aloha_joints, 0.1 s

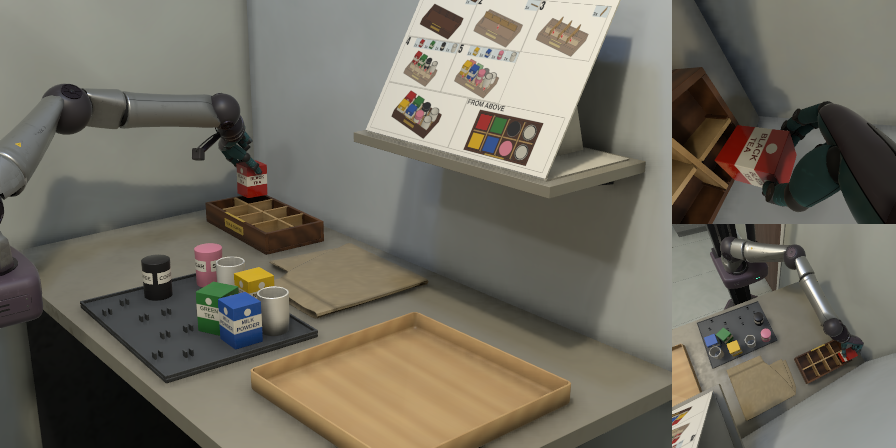R joints -38 73 -59 46 -76 -52 57, 800 309 127, 64 -3 -76, 4 100 0, 49, tips 15 14 124, 24 79 125, 6 78 126, -10 43 56, -22 42 51. Torso joints 629. Base. Camera -342 -1607 717, 56 77 -32, 81 -59 -2
[-0.658, 1.271, -1.033, 0.799, -1.328, -0.906, 0.998, 0.51, 0.015, 0.014, 0.124, 0.024, 0.079, 0.125, 0.006, 0.078, 0.126, -0.010, 0.043, 0.056, -0.022, 0.042, 0.051, 0.629, 0.000, 0.000, 0.000]

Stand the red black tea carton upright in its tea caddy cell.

[-0.657, 1.281, -1.017, 0.812, -1.303, -0.890, 0.961, 0.36, 0.016, 0.025, 0.123, 0.023, 0.075, 0.125, 0.006, 0.072, 0.124, -0.010, 0.043, 0.056, -0.022, 0.042, 0.051, 0.629, 0.000, 0.000, 0.000]
